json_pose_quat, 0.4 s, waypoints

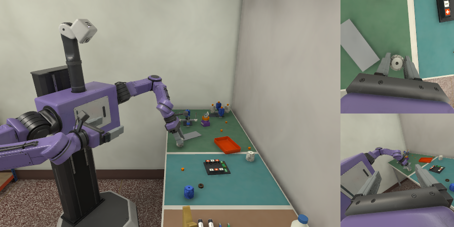R 363 -120 307, -3 100 -7, 99 2 -12, 94. L 419 323 45, 41 11 -90, 27 -96 0, 37. Camera 948 -638 667, -49 78 -39, 85 52 -1
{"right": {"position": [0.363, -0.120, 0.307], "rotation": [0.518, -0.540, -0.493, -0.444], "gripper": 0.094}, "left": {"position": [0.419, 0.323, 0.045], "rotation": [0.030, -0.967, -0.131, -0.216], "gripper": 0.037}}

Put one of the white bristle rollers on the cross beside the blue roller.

{"left": {"position": [0.402, 0.389, 0.097], "rotation": [0.048, -0.952, -0.215, -0.213], "gripper": 0.000}}
